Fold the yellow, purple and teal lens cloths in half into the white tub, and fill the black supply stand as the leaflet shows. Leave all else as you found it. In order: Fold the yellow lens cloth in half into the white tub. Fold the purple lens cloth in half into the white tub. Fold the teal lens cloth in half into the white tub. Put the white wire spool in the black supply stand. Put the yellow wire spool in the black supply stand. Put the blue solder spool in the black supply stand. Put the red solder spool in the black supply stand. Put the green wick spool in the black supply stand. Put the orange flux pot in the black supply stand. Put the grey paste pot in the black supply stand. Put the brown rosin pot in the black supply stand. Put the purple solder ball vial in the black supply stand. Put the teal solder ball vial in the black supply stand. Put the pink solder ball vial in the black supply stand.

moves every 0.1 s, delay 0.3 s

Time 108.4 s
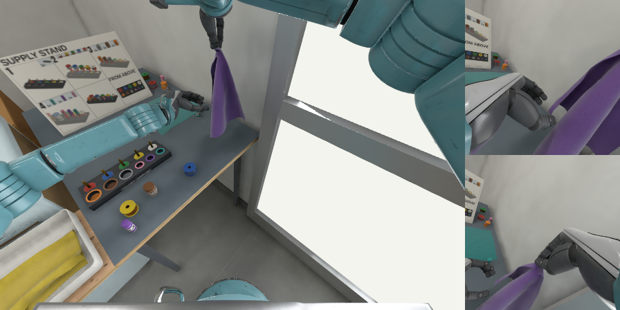C550 R483540376496595530504470595000t511550621i518547623m502554625e548512302 L469586380582541540544500410038t515479624i521427625m504427625e392567285 E500550

L505500506e506497505
L508500508e509499507
L510501510e511500508
L511501511e513500509
L510501511e513500508
L509500509e511500507
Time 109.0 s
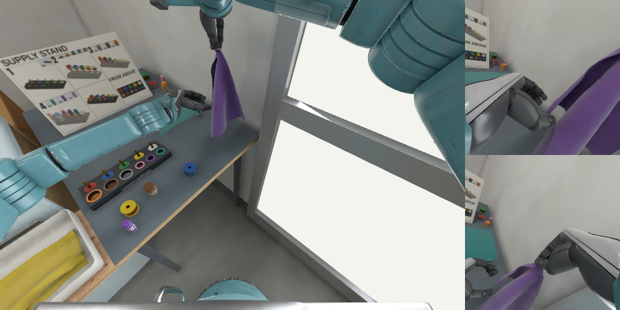C550 R483540376496595530504470595000t511550621i518547623m502554625e548512302 L472586382582541540544500410038t515479624i521427625m504427625e396567288 E500550

L507500508e509499506
L505500506e507500505
L504500504e506500503
L502500502e503500502
L501500501e501500501
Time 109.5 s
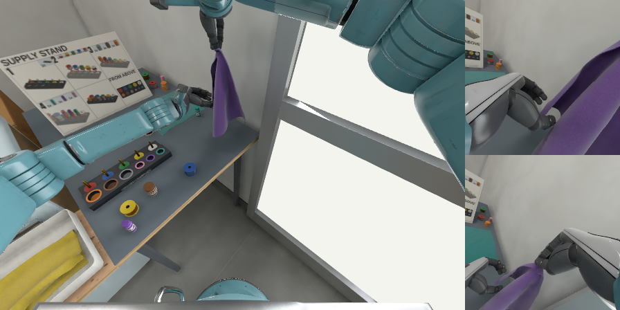C550 R483540376496595530504470595000t511550621i518547623m502554625e548512302 L476586387582541540544500410038t515479624i521427625m504427625e401566291 E500550

hold
hold
hold
hold
hold
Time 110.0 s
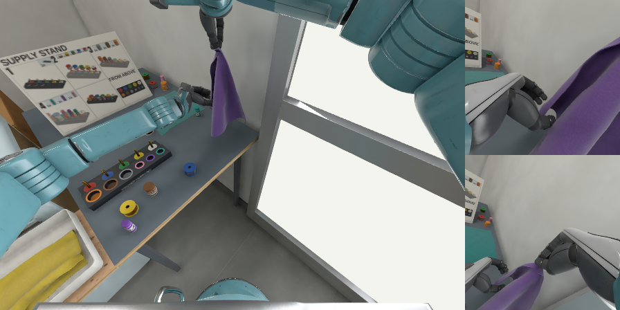C550 R483540376496595530504470595000t511550621i518547623m502554625e548512302 L477586388582541540544500410038t515479624i521427625m504427625e402566292 E500550

Lt500496500i500504500m500503500
Lt500495500i500505500m500505500
Lt500495500i500505500
Lt500496500i500505500m500505500
Lt500496500i500505500m500505500
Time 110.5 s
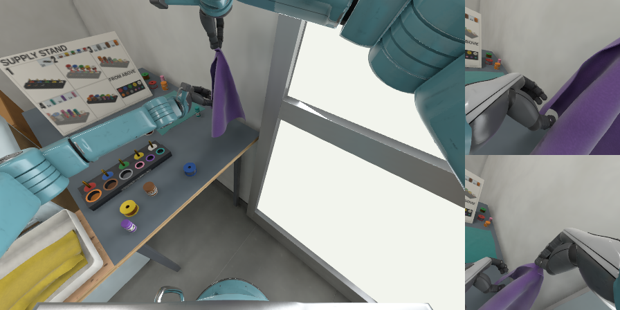C550 R483540376496595530504470595000t511550621i518547623m502554625e548512302 L477586388582541540544500410032t515477624i521430625m504429625e402566292 E500550

Lt500496500i500505500m500505500
Lt500496500i500505500m500505500
Lt500496500i500505500m500505500
Lt500496500i500506500m500505500
Lt500496500i500506500m500505500
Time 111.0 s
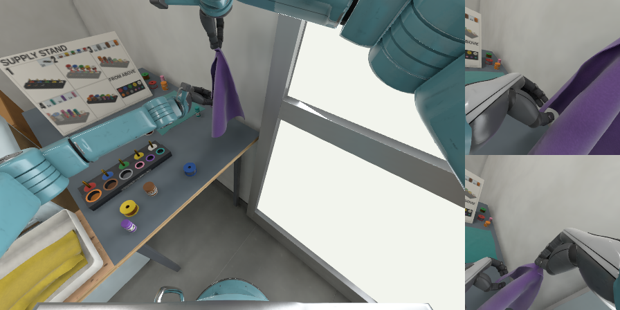C550 R483540376496595530504470595000t511550621i518547623m502554625e548512302 L477586388582541540544500410020t515471624i521436626m504436625e402566292 E500550

Lt500496500i500506500m500505500
Lt500496500i500506500m500505500
Lt500496500i500506500m500505500
Lt500496500i500506499m500505500
Lt500495500i500507498m500505500
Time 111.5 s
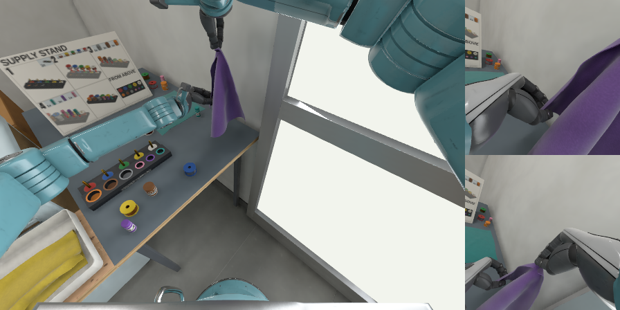C550 R483540376496595530504470595000t511550621i518547623m502554625e548512302 L477586388582541540544500410007t515466624i521444626m504443625e402566292 E500550

Lt500495500m500505500
Lt500494500m500505500
Lt500496499i500502499m500501499
Lt501489497i499507498m500503498
Lt502483494i499511496m501505497
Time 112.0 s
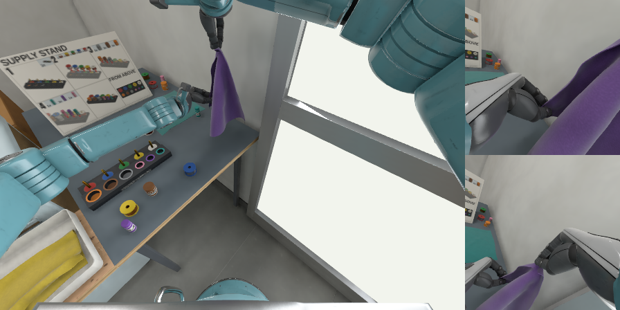C550 R483540376496595530504470595000t511550621i518547623m502554625e548512302 L477586388582541540544500410000t515463625i521449626m504450626e402566292 E500550

Lt502480493i498514495m501507497
hold
hold
hold
hold
